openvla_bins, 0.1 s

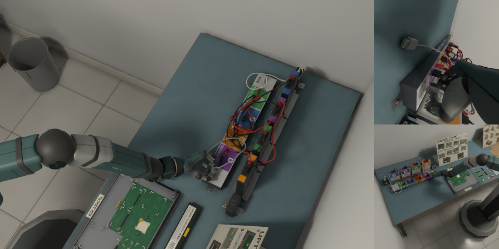R 100 164 1448, 81 55 23, 46 -82 34, 4, tips 18 33 106, 18 59 108, 7 45 63. Base. Camera 1431, -7 -44 -89

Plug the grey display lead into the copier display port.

128 129 128 128 127 128 0 128 128 128 128 128 128 128 128 128 128 128 128
